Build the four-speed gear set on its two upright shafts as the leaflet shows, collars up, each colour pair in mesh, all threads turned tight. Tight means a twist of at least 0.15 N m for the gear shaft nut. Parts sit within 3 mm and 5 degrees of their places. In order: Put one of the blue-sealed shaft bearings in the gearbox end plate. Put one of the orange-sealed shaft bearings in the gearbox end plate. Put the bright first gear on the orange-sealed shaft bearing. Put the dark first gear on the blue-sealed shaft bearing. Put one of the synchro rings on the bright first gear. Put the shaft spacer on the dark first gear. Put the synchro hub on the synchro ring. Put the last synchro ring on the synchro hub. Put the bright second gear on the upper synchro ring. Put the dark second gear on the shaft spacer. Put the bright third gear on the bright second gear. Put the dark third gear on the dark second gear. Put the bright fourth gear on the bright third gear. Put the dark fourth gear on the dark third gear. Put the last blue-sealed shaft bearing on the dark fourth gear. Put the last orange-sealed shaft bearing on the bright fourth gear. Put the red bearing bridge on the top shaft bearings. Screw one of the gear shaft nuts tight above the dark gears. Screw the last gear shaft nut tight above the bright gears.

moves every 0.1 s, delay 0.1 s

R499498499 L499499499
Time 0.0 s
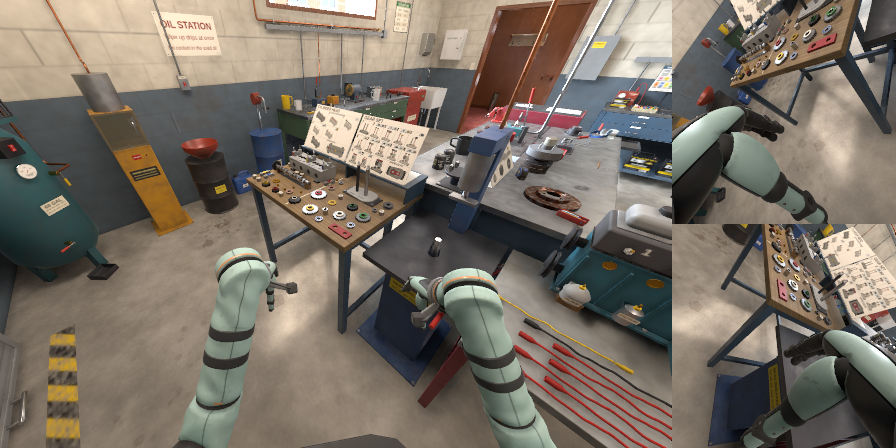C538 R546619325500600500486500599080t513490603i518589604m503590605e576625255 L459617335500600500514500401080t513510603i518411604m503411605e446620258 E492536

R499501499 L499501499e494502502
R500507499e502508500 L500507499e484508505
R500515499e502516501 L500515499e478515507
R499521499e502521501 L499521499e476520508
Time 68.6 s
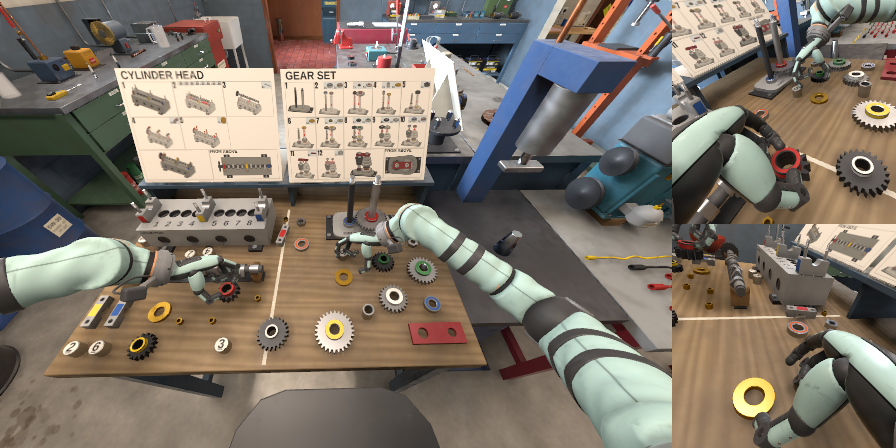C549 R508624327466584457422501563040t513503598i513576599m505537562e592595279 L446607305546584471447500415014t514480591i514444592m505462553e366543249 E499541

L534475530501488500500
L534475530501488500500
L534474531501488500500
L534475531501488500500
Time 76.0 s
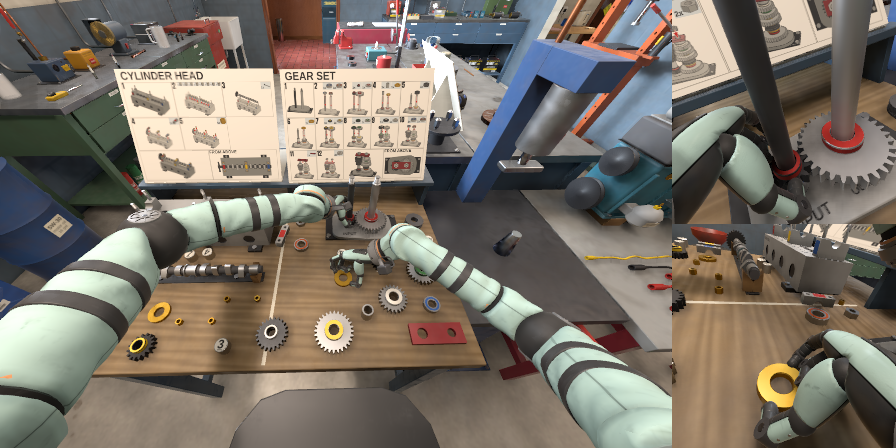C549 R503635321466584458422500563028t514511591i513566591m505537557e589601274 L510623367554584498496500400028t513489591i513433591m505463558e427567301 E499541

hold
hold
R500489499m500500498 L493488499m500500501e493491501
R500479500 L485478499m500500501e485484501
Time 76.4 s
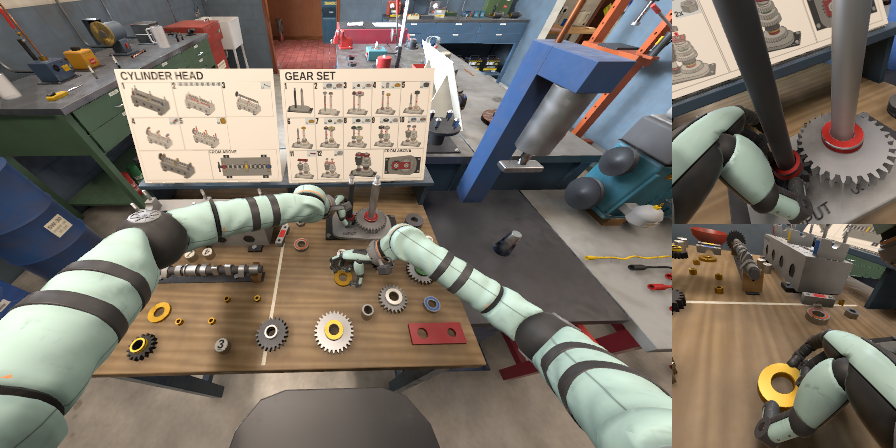C549 R503633321466584458422500563027t513512591i513567591m505537555e589601275 L509621367554584498496500400027t513489591i513433591m505463562e426565301 E499541

R501473503500502501500 L479477499e480483499
R504470507500505501500m500501498 L476481498e480486498
R507464512500508500500 L477487498e481491496
R509457517500511500500 L480494498e485495496
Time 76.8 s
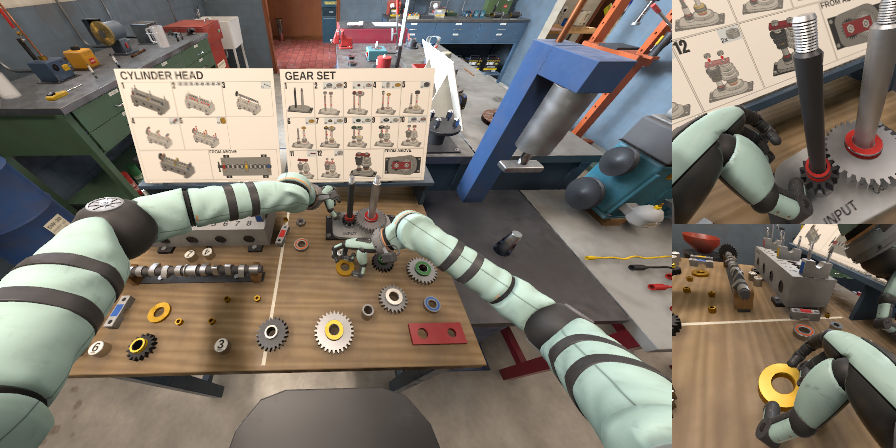C549 R505620324462584461427500569027t513512591i513567591m505538553e593595278 L499613367554584498497500400027t513488591i513433591m505463562e417559301 E499541

R510454520500512500500 L488498498e492497498
R511454520500513500500
R511454521500513500500 L499498499
R511454521500513500500
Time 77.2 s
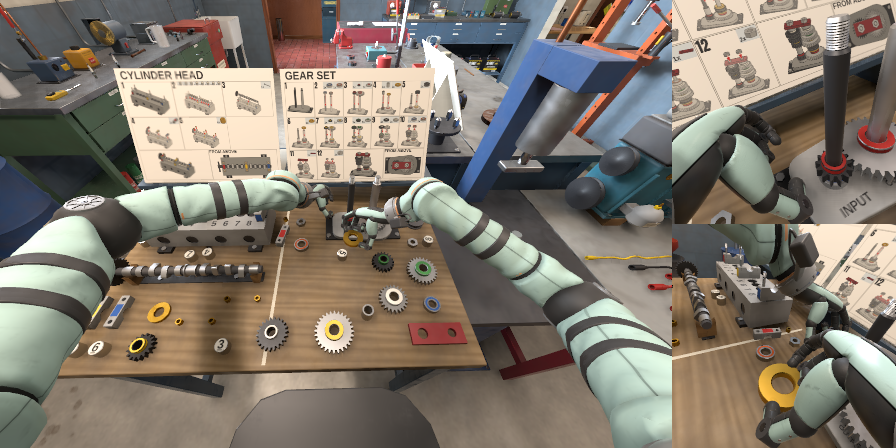C549 R510601334456584469442500582027t513512591i513567591m505538552e598584284 L496613367554584498496500400027t513488591i513433591m505463562e414558300 E499541

R512457524500514501500
R514462529500515501500e500479511
R517470535500515500500e496483511
R519478539500514500500
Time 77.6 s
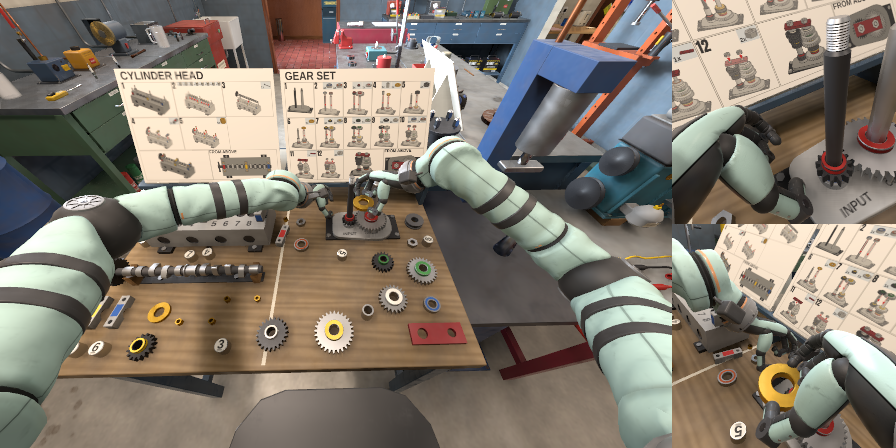C549 R516585348449584479462500592027t513512591i513567591m505538552e599574289 L496613367554584498496500400027t513488591i513433591m505463562e414558300 E499541

R518487538500513500500
R516493535501511500500
R513497527501509500500
R509499519501507499500
